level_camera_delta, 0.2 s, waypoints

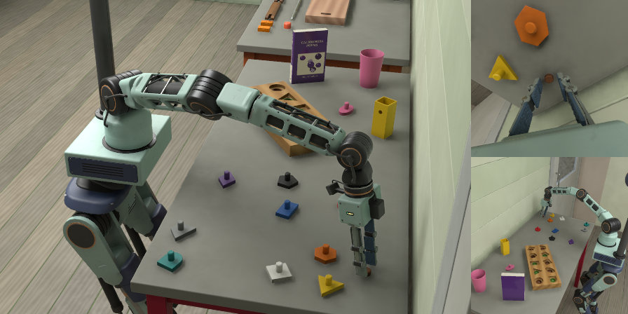R 304 1009 1211, 17 98 -12, 58 0 81, 37. Base. Camera 1949, 0 52 86, 100 -1 0

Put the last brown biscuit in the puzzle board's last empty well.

R500505500500500500500 B500500500
